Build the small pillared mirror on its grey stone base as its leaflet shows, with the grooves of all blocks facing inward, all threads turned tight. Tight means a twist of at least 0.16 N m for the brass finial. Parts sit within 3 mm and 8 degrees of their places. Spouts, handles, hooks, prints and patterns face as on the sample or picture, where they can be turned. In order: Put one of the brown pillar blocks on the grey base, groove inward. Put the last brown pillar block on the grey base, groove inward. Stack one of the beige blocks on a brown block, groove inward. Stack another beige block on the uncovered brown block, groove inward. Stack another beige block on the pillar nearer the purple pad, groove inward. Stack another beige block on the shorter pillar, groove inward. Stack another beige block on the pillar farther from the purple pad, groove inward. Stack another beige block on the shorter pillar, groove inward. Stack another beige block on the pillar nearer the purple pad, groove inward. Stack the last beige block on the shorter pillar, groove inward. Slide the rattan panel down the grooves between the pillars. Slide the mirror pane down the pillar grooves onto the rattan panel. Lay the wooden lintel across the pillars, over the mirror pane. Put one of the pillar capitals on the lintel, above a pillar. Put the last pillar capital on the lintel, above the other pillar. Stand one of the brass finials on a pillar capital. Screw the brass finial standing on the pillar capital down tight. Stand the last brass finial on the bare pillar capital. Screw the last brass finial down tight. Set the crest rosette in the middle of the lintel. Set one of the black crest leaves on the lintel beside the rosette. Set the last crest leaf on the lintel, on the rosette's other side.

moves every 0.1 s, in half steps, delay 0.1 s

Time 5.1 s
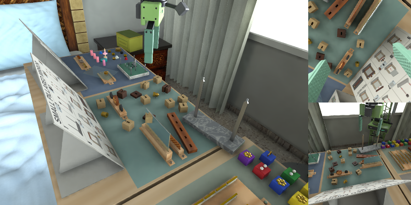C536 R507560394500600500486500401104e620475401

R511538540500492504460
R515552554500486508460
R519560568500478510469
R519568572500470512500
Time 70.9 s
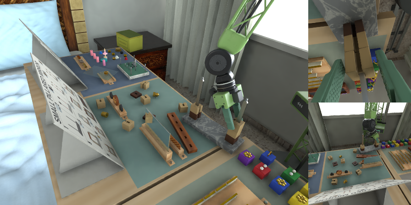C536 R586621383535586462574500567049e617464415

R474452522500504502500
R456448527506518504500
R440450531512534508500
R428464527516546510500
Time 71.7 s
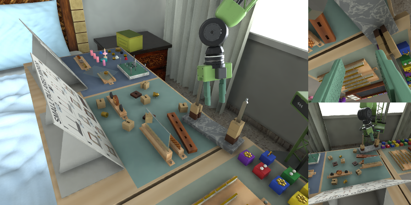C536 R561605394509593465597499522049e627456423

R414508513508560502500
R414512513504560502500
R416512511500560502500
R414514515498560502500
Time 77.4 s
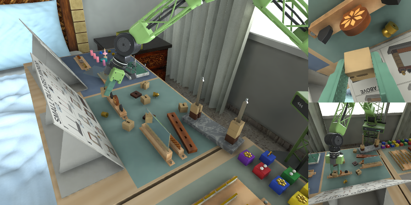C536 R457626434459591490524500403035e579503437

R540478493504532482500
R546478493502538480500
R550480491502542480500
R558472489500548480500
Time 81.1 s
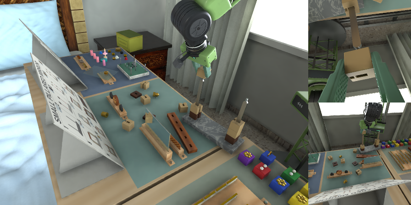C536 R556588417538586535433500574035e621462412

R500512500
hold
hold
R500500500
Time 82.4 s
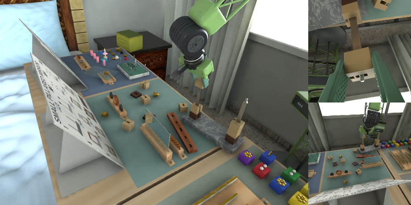C536 R557601417538586535433500575035e616466411

R500576500
R500570500
R500564500
R500548500
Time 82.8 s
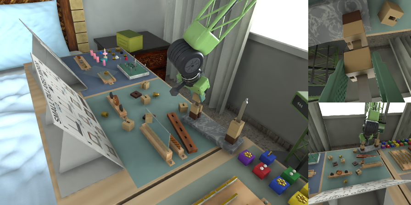C536 R557619417538586535433500574035e605475409

R500528500
R500512500
hold
hold
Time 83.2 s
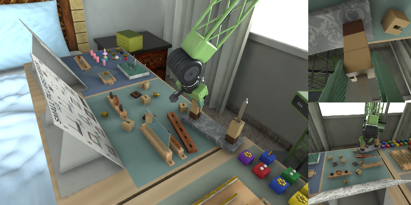C536 R557623417538586534433500574035e603477409

R500502500500500500514
hold
R500500500
hold
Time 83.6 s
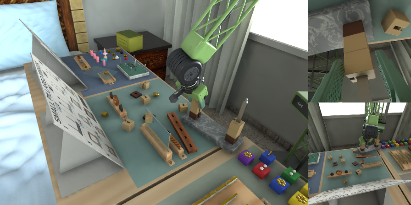C536 R557623417538586534433500574049e603478408

hold
hold
R496490496
R490478490
R484464486
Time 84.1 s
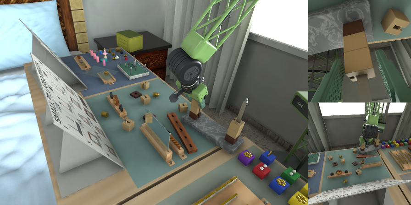C536 R556621417538586534433500574049e604477408

R478458486
R464464502500498500500
R452480525500496500500
R441500549500494500500
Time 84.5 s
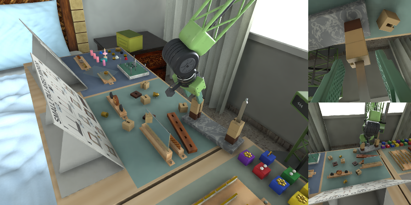C536 R549613416538586535432500574049e604476409

R435514565498490500500
R433526573498488500500
R435530577500488500500
R437530577502488500500
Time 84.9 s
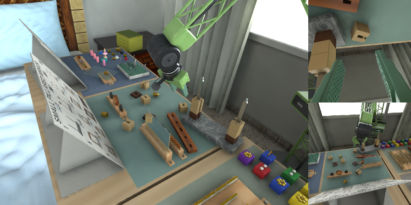C536 R535617430536586536427501569049e595484418

R437530577502488502500
R437530577500488502500
R435530575500488500500
R435530575500488500500
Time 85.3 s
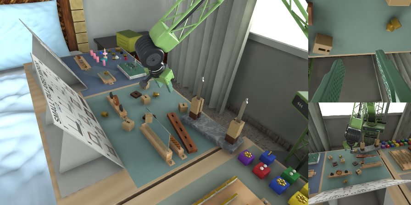C536 R521623447532586539422501562049e586494427

R435530575500488502500
R435528577502488502500
R435528575502488500500
R439524569502490500500
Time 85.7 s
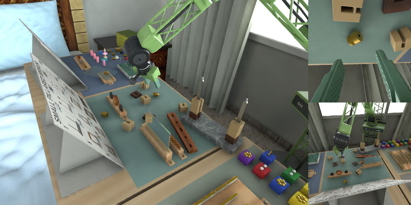C536 R507630464529586542417501555049e578505436

R445520561502492502500
R459514541
R474506524
R488502512
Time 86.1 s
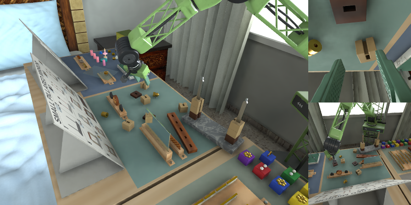C536 R496633475527586544414500552049e573513441

hold
hold
hold
R502508502
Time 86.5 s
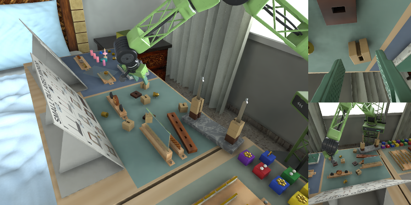C536 R496634476526586544414500551049e573513441

R506516508
R508528514
R510534518
R510532516
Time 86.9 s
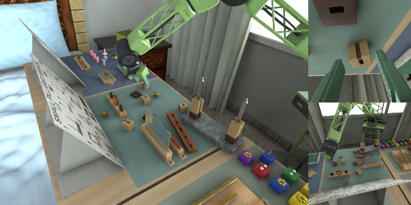C536 R497637478526586544414500551049e573514442

R508526512
R506520510
R506516508
R504508506
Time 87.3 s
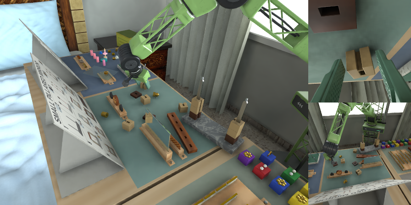C536 R498643481526586544414500551049e571517445

hold
hold
hold
R500500500500500498460
R500500500500500498460
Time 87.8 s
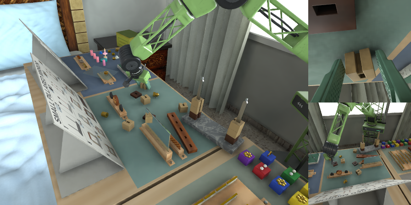C536 R499644482526586544414500551049e571517445

R500500500500500500460
R500500500500500500463
hold
hold
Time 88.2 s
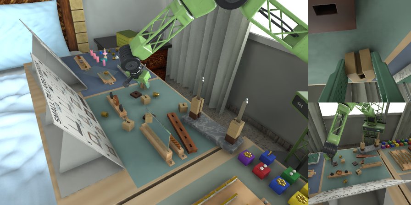C536 R499644482527586544414501551035e571517445

hold
hold
R500486500
R500470500
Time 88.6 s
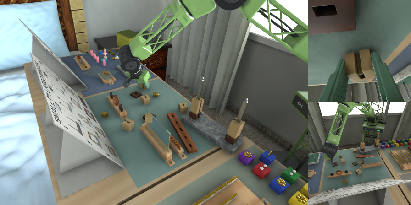C536 R499643482527585544414501551034e571517445

R502450498
R506436492498498500500
R520428476496488502500
R535430460494478504500
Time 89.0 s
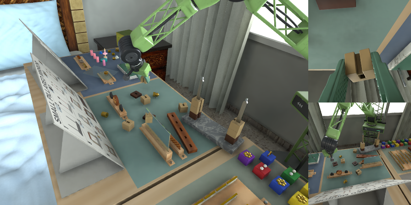C536 R501630479525586544412501548034e578506443

R543440449492472504500
R545450447492468502500
R547454445492466502500
R547454443494466500500
